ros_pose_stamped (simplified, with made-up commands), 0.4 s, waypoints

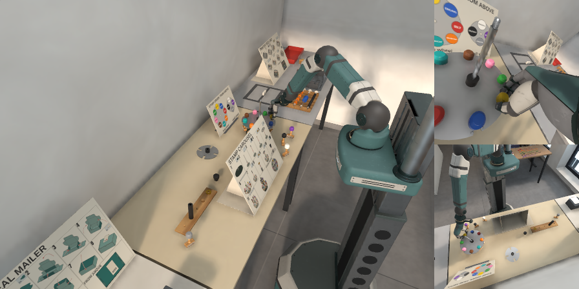R 457 -525 116, 12 6 -99, 42 -91 -1, 20, tips 16 27 124, 24 62 125, 6 61 125. Base. Camera 366 1128 1139, 20 -77 -61, -97 -26 1
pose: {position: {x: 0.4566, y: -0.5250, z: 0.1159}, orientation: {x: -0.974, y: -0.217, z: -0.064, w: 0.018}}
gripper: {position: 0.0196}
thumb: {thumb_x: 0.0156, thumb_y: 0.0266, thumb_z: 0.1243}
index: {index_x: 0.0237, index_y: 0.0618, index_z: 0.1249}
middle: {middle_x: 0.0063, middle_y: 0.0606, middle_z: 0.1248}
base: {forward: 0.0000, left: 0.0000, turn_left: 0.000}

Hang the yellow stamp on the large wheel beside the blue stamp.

pose: {position: {x: 0.4505, y: -0.4794, z: 0.1157}, orientation: {x: -0.970, y: -0.233, z: -0.062, w: 0.024}}
gripper: {position: 0.0045}
thumb: {thumb_x: 0.0158, thumb_y: 0.0379, thumb_z: 0.1214}
index: {index_x: 0.0230, index_y: 0.0585, index_z: 0.1239}
middle: {middle_x: 0.0060, middle_y: 0.0532, middle_z: 0.1216}
base: {forward: -0.0002, left: 0.0000, turn_left: 0.000}
